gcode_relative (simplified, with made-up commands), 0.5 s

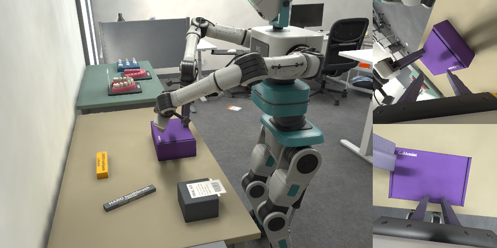R 465 -42 897, 9 0 -100, 4 -100 0, 40. L 561 66 961, -2 -80 -60, 50 51 -70, 75. Base. Camera 640 1265 1482, -13 -90 -41, -99 15 -3

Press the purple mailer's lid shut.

T1 G91 G1 X-0.8 Y0.1 Z-8.9 A0.0 B0.0 C0.0 S39.8
T2 G91 G1 X-46.0 Y107.0 Z0.4 A-9.6 B7.8 C15.0 S60.0
